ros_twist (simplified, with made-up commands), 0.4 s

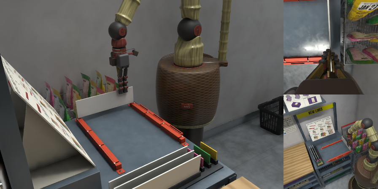R 343 -312 112, 0 1 -100, -76 -65 0, 3. Base. Camera 1493 -22 600, -90 -15 -40, -15 99 -3

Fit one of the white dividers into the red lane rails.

twist: {linear: {x: -0.003, y: 0.003, z: -0.002}, angular: {x: 0.00, y: 0.00, z: 0.00}}
gripper: {position: 0.000}
cmd_vel: {linear: {x: 0.000, y: 0.000}, angular: {z: 0.000}}
